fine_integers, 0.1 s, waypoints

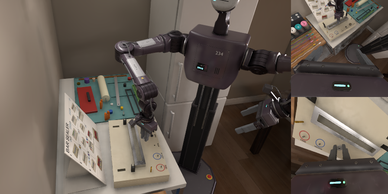R 477 -176 1007, -1 0 -100, -28 -96 0, 16. L 469 218 1288, -2 -67 -74, -100 3 0, 110. Base. Camera 1234 160 1830, -75 -34 -57, -46 89 6
47737,-17626,100679,31074,-4476,-87,1628,46927,21842,128773,17593,-18142,6813,11000,0,0,0

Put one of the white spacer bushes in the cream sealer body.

54280,-11881,101442,31105,-4688,-18,1322,46916,21835,128759,17594,-18144,6808,11000,10,-4,-4
